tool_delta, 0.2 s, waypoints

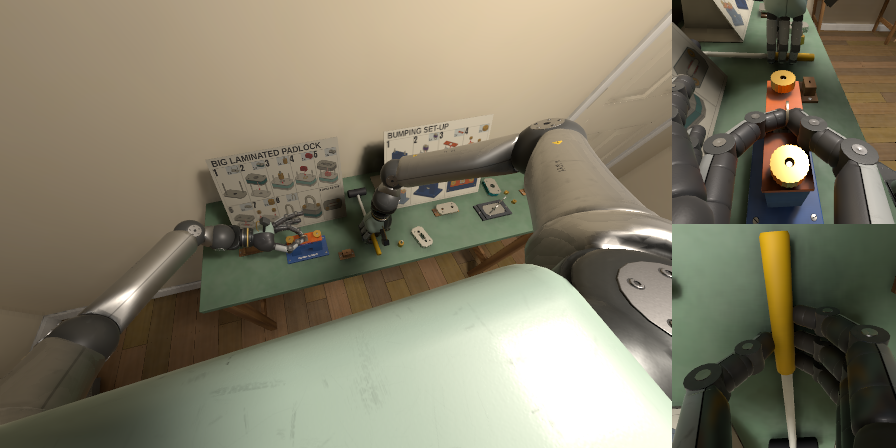R 137 732 397, -2 100 4, -97 -1 -24, 12, tips 0 -16 144, 23 15 146, 0 14 146, -23 14 146. L -116 648 344, 94 31 17, 17 4 -98, 0, tips 0 10 143, 23 -78 145, 0 -3 144, -23 -78 145. Base. Head -16 58. Camera 1600, 0 85 52, 100 0 0

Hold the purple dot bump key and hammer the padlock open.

R500500500500500500488t500522489i500489496m500487495r500488496 L500501500500500500500t500484492i500500500m500527482r500500500 B500500500 E501500
